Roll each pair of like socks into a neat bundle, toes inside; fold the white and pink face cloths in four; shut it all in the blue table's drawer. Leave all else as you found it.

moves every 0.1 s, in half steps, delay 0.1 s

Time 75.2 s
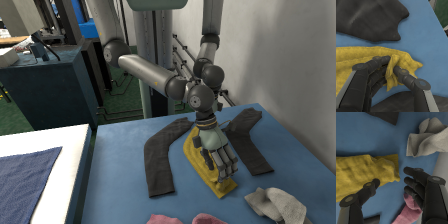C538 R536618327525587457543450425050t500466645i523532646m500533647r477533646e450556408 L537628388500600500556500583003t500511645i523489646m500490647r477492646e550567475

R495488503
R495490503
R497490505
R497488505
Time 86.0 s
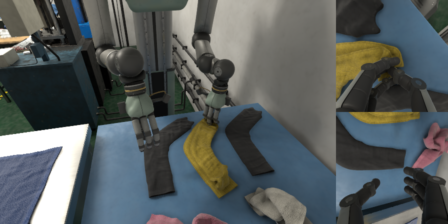C538 R481598340514593465534462414050t500465645i523532646m500533647r477533646e430568437 L545625393495600493564509577000t500498641i523506641m500485650r477508641e545567483

L496482499505500497500
L498490500503500497500t500486491
hold
L500498502
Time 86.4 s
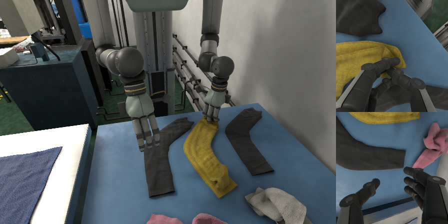C538 R481598340514593465534462414050t500465645i523532646m500533647r477533646e430568437 L545623393497600496563505577000t500498641i523506641m500484650r477509641e552567481

hold
L497496497502500500500
L490488490507498495500
L487484483512494490500
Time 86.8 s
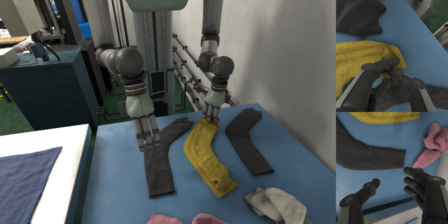C538 R481598340514593465534462414050t500465645i523532646m500533647r477533646e430568437 L544622392497600497563504578000t500498641i523506641m500484650r477509641e555567478

L490484479515494489500
L487484477515494489500
L482486478512494490500
L482490478512492492500
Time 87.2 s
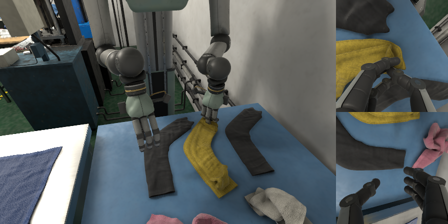C538 R481598340514593465534462414050t500465645i523532646m500533647r477533646e430568437 L542619387506600508559490580000t500498641i523507641m500484650r477509641e564566464

L482494478512492492500
L481496475512494492500
L483500476512494492500
L483504476512494492500
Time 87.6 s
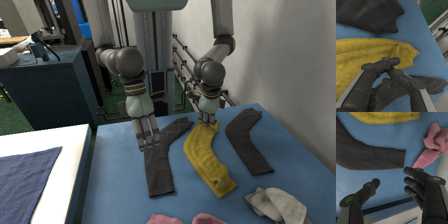C538 R481598340514593465534462414050t500465645i523532646m500533647r477533646e430568437 L538618382511598517554480582000t500498641i523507641m500484650r477509641e562564452

L482508478512494492500
L482510478514494493500
L484512480512494492500
L486514481509494494500
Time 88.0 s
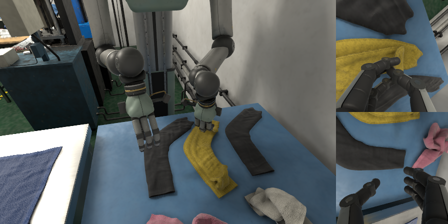C538 R481598340514593465534462414050t500465645i523532646m500533647r477533646e430568437 L534620377516595527549468581000t500498641i523507641m500484650r477509641e556562442

L486518481509494494500
L487518483509494496500
L487520485507496495500
L490518488505498497500
